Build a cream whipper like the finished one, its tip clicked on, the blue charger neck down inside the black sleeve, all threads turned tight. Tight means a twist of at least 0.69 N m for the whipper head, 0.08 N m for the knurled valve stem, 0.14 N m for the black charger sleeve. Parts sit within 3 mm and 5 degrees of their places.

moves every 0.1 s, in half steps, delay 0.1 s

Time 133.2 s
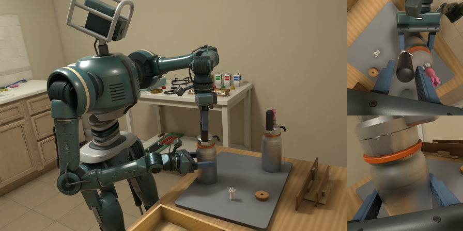C519 R522637501594517529529500404074e397635477 L518601491500600500484500599036e532548565

L500500500502382502500
L500500500502382502500
L502500500502382502500
L500500500502382502500
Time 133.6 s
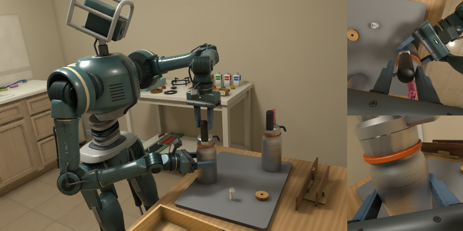C519 R522637501594517529529500404074e397635477 L518601491500600500413500550036e532547565

L500500500502382502500
L500500500502380502500
L500500500504382500500
L500500500504382502500
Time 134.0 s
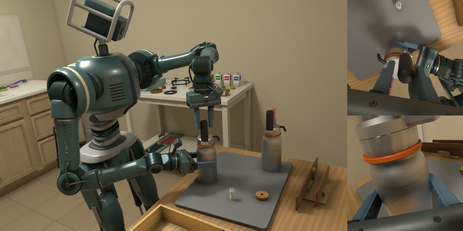C519 R522637501594517529529500404074e397635477 L518601491500600499407499463036e532545566

L500500498502382502500
L502500500502382502500
L500500500502382500500
L500500500502388502500
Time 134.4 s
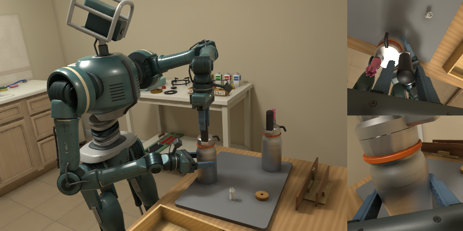C519 R522637501594517529529500404074e397635477 L519601491500600500471500404036e531543566

L498500500502430502500
hold
L500500500500496500500
hold
